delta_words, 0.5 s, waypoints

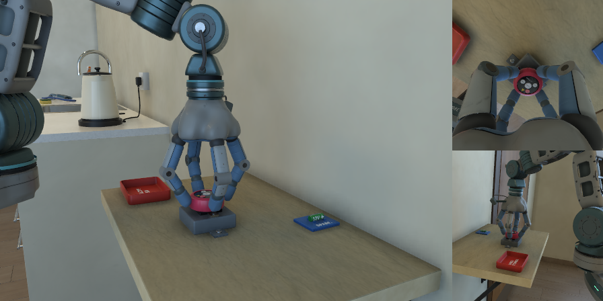R -33 199 590, 0 100 -1, 42 0 -91, 52, tips 0 -35 157, 36 0 157, 0 36 157, -35 0 157. Base. Camera 250, 0 21 98, 100 0 0

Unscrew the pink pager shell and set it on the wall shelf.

R up 1 ccw 60 close 15t500519492i470500486m500469486r529500487 B500500500
